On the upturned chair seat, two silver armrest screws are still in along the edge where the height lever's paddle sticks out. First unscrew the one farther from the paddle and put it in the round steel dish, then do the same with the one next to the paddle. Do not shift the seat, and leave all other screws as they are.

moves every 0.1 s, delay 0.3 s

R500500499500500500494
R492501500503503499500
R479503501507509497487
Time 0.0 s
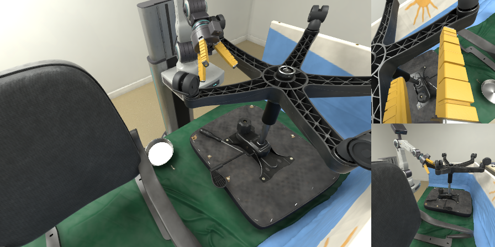C548 R516587376519553418402506481101e490532487

R465504503512516492500
R456506504517523488484
R462506505517526484500
R477506505515526480495
R489506505513527478500
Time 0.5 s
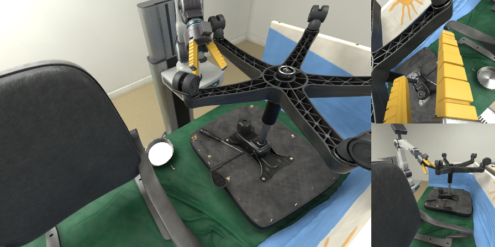C548 R506588378511562422401516499091e491532489

R495506504512527478496
R497506504512527479500
R498506505511528479496
R498506505511529480500
R499506505511529481496
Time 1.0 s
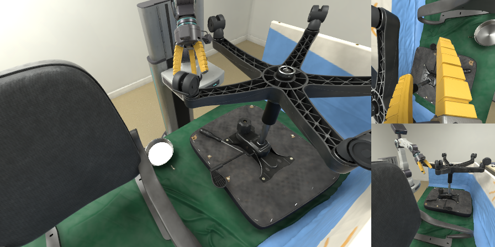C548 R498591382504577437427545551079e492532486

R499505504510530482500
R499505505510531483496
R499505505511531484500
R499506505511532485496
R499506505510532486500
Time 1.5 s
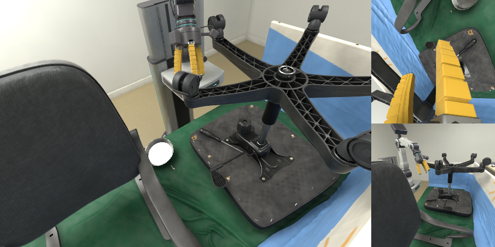C548 R497594385503587450485550585072e492532481

R499505505510533487497
R499504505509530489500
R499504504508526492500
R499503503506520494500
R499502501504514496500
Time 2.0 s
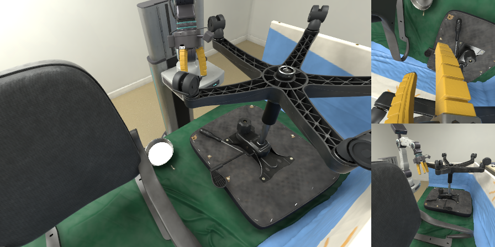C548 R497597389502594465549529582066e493532476

R499502500502508498500
R500501500
hold
hold
hold
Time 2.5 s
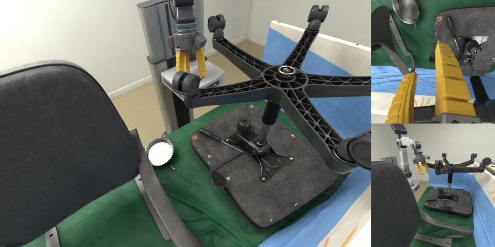C548 R497598390501596472572518566066e493532473

hold
hold
R500501498
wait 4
R500503499
R500507499e500507499
R500512499e500514499
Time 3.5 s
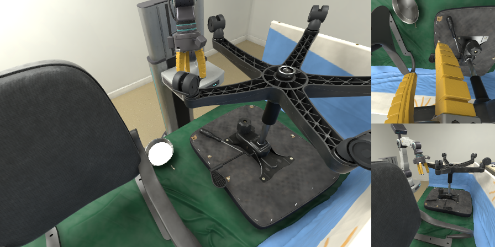C548 R497598390501596472572518567066e493532473

R500517499e500519500
R500521499e500520500
R500524500e500521499
R500526500e500521499
R500524499e500521499
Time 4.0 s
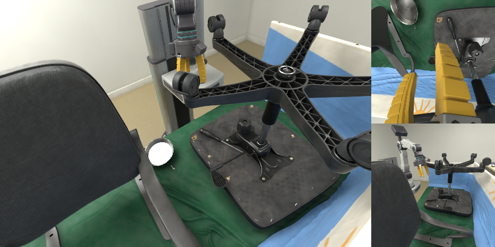C548 R497604390501596472572518567066e493537472

R500521499e500521499
R500520499e500521500
R500520499e500521500
R500521499e500521499
R500520499e500521499
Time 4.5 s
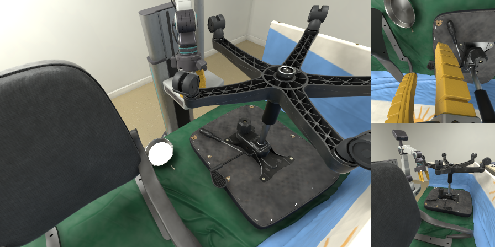C548 R497617390501596472572518567066e493548472

R500521499e500521499
R500520500e500521500
R500521500e500521500
R500522499e500521499
R500521499e500521499
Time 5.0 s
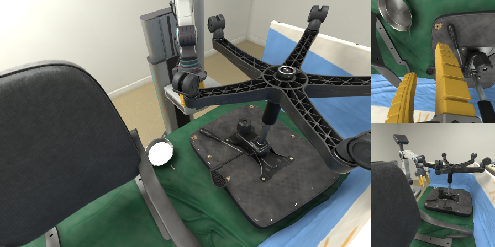C548 R496629390501596472572518567066e493560472

R500520499e500521499
R500520499e500521500
R500522499e500521499
R500521500e500521500
R500520500e500521500
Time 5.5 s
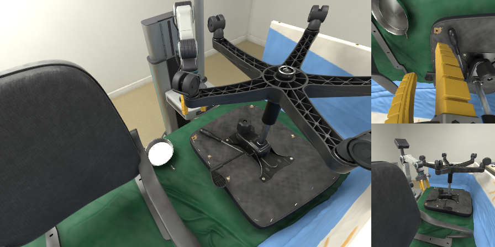C548 R496640390501596472572518567066e493571472

R501521499e500521500
R501522499e500521499
R500521499e500521499
R500518500e500521500
R500514500e500521501
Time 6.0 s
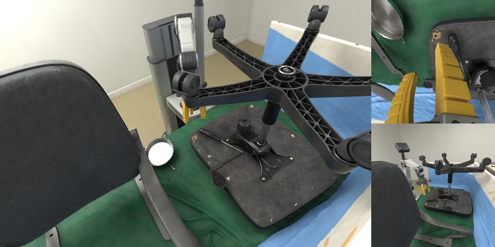C548 R497651390501596472572518567066e493583472

R500509499e500514500
R500505499
R500502499
hold
hold
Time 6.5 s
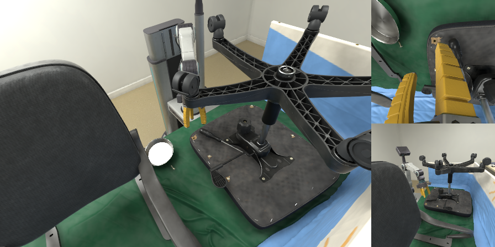C548 R497659390501596472572519567066e493593473

R508506501504498500497
R517512502508496501500
R527520503511493501500
R534525505513491502500
R531528506513492502500
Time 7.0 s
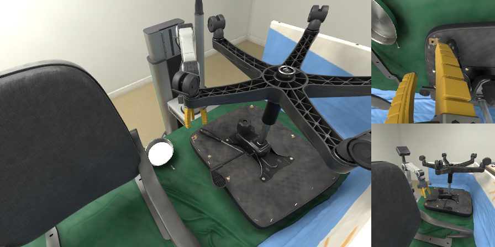C548 R499661390502597476571516569066e493593471

R524528505511494502500
R515523504507496502500
R508517502504497501500
R502509501
hold
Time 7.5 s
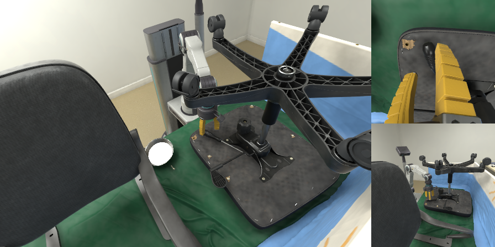C548 R513674392501600497561502579064e497595457

R500500500500500500500
hold
hold
R500502500
R500505500
R500506500
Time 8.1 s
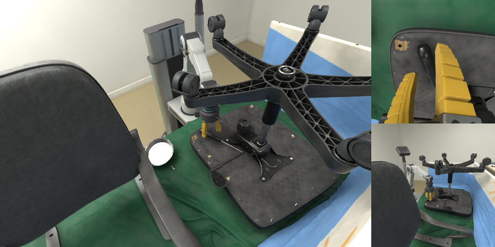C548 R514677393500600500559500581064e499596454

R500506500
R500506500
R500506500
R500506500
R499506499
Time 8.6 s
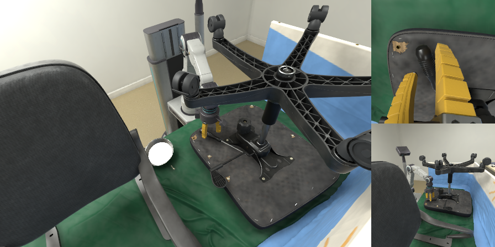C548 R514679393500600500559500580064e499597454

R499506499
R500506500
R500505500
R500504499
R500504499
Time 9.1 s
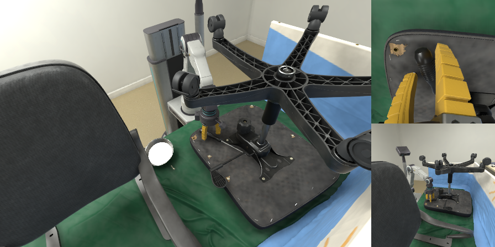C548 R514683393500600500559500580064e499597453

R500504500
R500503500
R500503500
R500503500
R500504500
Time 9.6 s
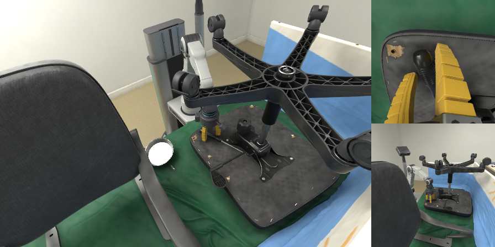C548 R514685393500600500559500580064e499597452

R500500499
hold
hold
hold
hold
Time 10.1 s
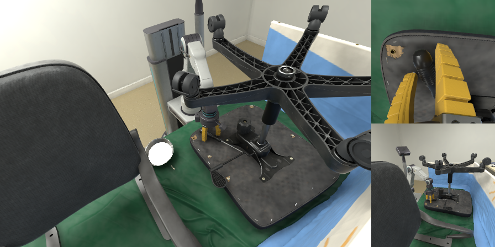C548 R514685393500600500559500580064e499597451

hold
R499500500
R497499501
R496497501
R497498500
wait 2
R500500500501500500460
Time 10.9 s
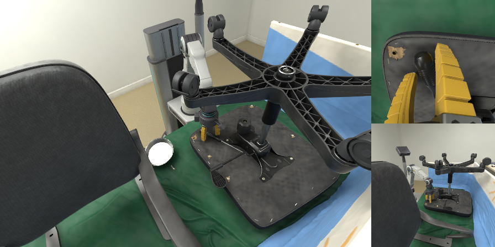C548 R513685393500600500559500581064e499597452

R500500500501500500460
R500500500500500500460
hold
hold
R500500499500500500460
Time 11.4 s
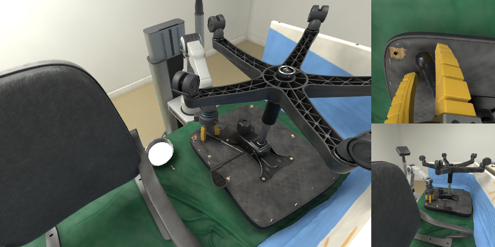C548 R513685393500600500559500581064e499597452

R500500499500500500460
R500500500500500500460
R500500500500500500490
R500501500500500500490
R500501500500500500490
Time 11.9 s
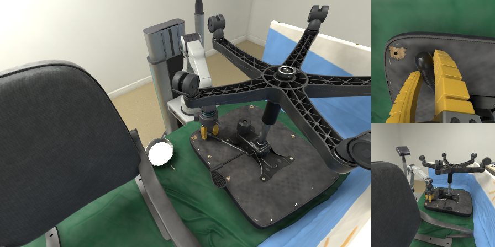C548 R513685393500600500559500580041e499597452

R500501500501499500490
hold
hold
hold
hold
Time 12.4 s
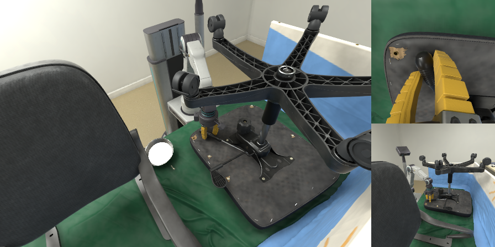C548 R513685393500600500560500580040e499597452

R497489502498500499500
R495476504495500499500
R493461505491500498500
R491453504489499497500
R492452500489493498500
R495458494490487500500
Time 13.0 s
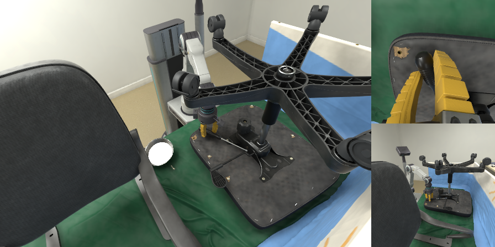C548 R512680394501600497560502580040e497596457

R497466490491484501500
R498472490491484502500
R500478491490484502500
R501483492489484503500
R502488492489484503500
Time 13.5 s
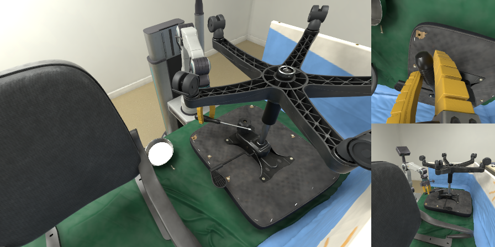C548 R509658394504598479548516586040e494593472

R503491492490485503500
R504493493490485504500
R504493493489485504500
R504493493489485505500
R505493493489486505500
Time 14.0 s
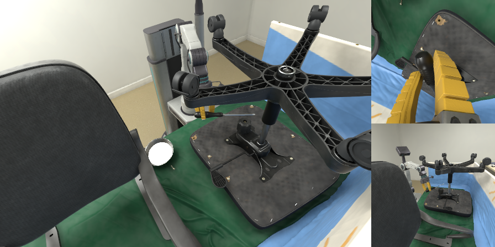C548 R509648389507592462517537591040e492593478

R504493493489486505500
R504492493488486506500
R504492493488486506500
R504493493488487507500
R504493492488487507500
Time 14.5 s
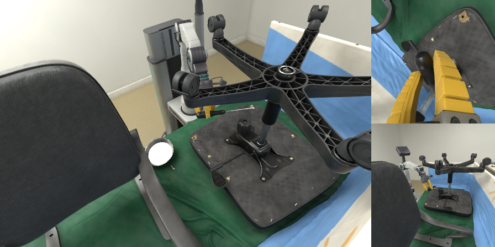C548 R511644386511584446487555583040e491593483

R504493493489488508500
R504493493489488508500
R504492493488488508500
R504492493487489509500
R504493493488489509500
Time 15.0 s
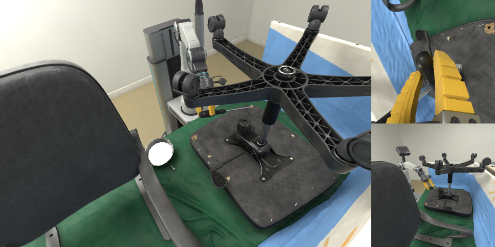C548 R512640382514572432459566563040e490593488

R504493493488490510500
R504492493487490510500
R504492493487491510500
R504493493488491510500
R504493492487492511500
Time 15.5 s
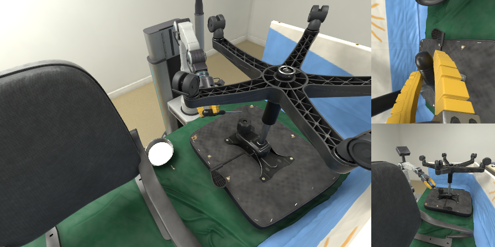C548 R514636378517559421436568536040e490594491

R504493493487492511500
R504492493487493511500
R503493493487493512500
R504494493487494512500
R505495493486494511500
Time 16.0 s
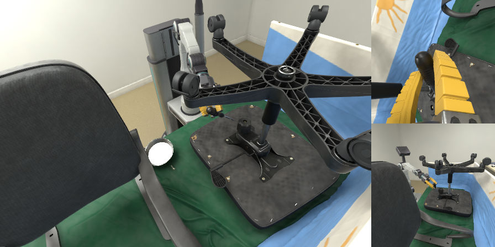C548 R516632375520543412418557509040e489594492

R505498493486495511500
R505500494485496510500
R507503495484496510500
R508505495484496509500
R508506495484497509500
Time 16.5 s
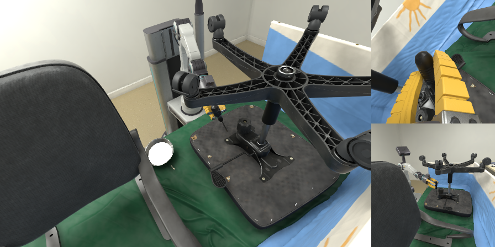C548 R518629372522527406408538489040e490594490

R508506495484498509500
R507506495486499507500
R505505496488499506500
R504503498491500504500
R503502499494500503500
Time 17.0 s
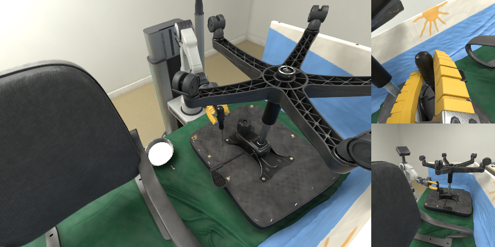C548 R522631369526501403404512475040e492593480

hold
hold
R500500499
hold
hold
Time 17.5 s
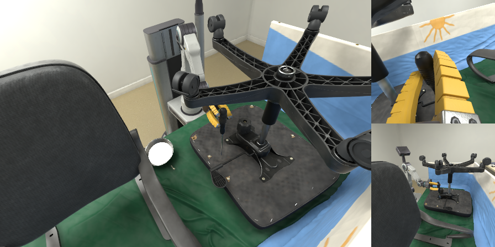C548 R523633368527489404404500473040e494593472

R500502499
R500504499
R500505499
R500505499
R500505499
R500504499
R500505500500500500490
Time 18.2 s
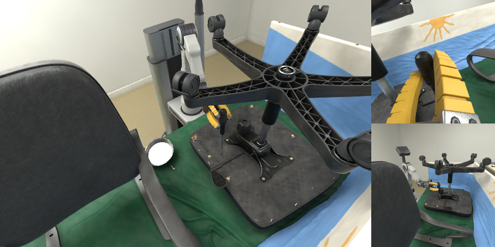C548 R523634368527490404404500473040e495593471

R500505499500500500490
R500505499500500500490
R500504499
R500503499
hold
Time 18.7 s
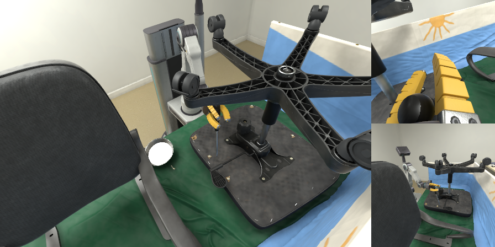C548 R523637368527489404404500473030e495593468

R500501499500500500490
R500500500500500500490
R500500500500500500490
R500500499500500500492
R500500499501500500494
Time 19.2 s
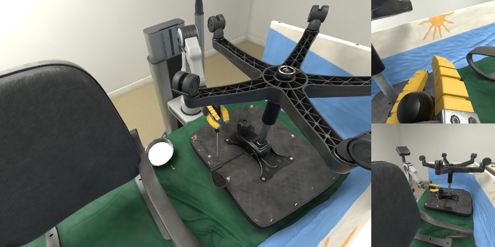C548 R523638368527489404404500473020e496594467

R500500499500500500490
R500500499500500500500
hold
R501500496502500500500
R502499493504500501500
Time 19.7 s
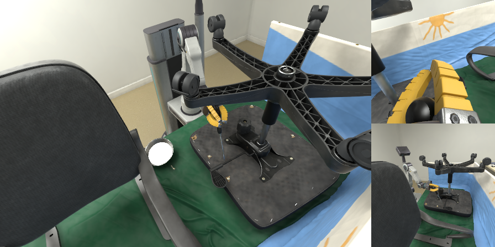C548 R523638368527489404404500473002e496593467

R504498489506500502500
R504498487508500502500
R505498485509500503500
R505498483510500503500
R506499482510500503500
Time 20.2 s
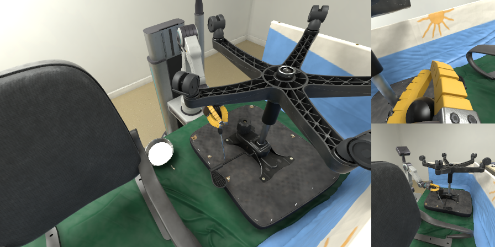C548 R524637365527495404404500473001e495593468

R505499483510500503500
R505500484509500503500
R504500486508500503500
R504501488507500502500
R503501490505500501500
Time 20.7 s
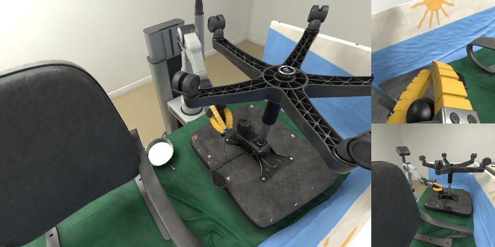C548 R527636356527513405404500473001e495593468

R502501492504500501500
R502501495503500501500
R501501497
hold
hold
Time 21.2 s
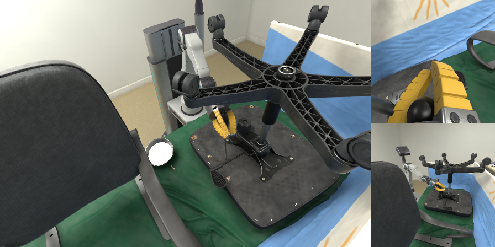C548 R528636350526526407404500473001e496594465

R500501499500500500514
hold
hold
hold
hold
hold
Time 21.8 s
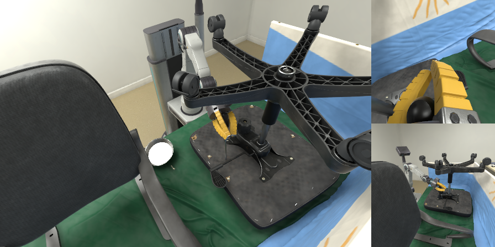C548 R529637349526527407404500473009e496594464

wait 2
R500499500501500501500
R501498500502499503503
R501497499503498505500
R501497499504498508500
R502498500505497510500
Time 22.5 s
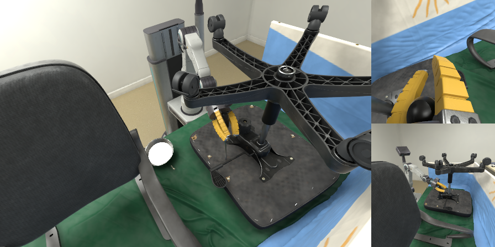C548 R529637349526528408404499473022e496594465

R502499501505495512500
R502501501505494514500
R502503501505494515500
R502504502506493515500
R502505503506493514500
